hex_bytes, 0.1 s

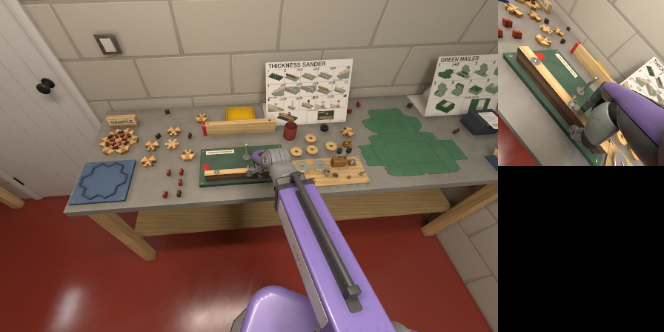R 35 738 534, 1 100 1, -33 -1 94, 8, tips 15 27 122, 16 63 122, 7 37 86, -9 32 78, -18 32 70. Base. Camera 829, 0 80 60, 100 0 0

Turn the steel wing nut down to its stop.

80F7F780080080088DE86800800800800800800800800800800800800800800800800800800
